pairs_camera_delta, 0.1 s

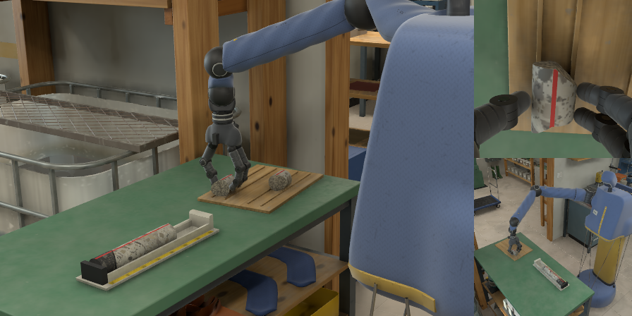R -35 66 2314, 3 96 29, 86 12 -49, 48, tips 0 -36 177, 15 35 178, -15 35 178. Base. Camera 1644, -3 -96 -29

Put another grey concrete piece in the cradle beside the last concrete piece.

position x=+0 y=+0 z=+0 grip=-19 thumb thumb_x=+0 thumb_y=+6 thumb_z=+0 index index_x=+0 index_y=-2 index_z=+0 middle middle_x=+0 middle_y=-6 middle_z=+0 | base forward=+0 left=+0 turn_left=+0.0
